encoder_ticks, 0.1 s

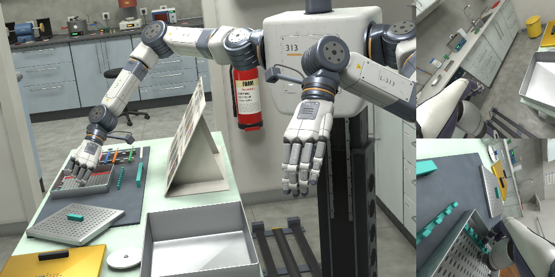R joints 58 104 -102 88 -3 15 48, 367 -674 30, 27 -41 -87, 84 54 1, 8, tips 15 31 125, 15 64 126, 6 43 72, -9 39 63, -21 39 58. L joints 65 33 -46 102 42 -98 45, 614 165 248, 0 0 -100, -100 0 0, 96, tips 15 12 123, 21 -106 124, 4 -106 125, -13 -107 122, -28 -104 102. Torso joints 749. Base. Camera 1487 538 631, -80 -52 -30, -51 85 -11
2709,3227,892,3054,2013,2216,2593,8,15,31,125,15,64,126,6,43,72,-9,39,63,-21,39,58,2785,2419,1530,3212,2530,929,2562,96,15,12,123,21,-106,124,4,-106,125,-13,-107,122,-28,-104,102,749,0,0,2048

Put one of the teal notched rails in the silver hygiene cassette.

2726,3240,884,3058,2024,2228,2582,7,15,31,125,15,62,125,6,43,74,-9,39,65,-21,39,59,2784,2420,1531,3214,2530,928,2563,96,15,12,123,21,-106,124,4,-106,125,-13,-107,122,-28,-104,102,749,0,0,2048
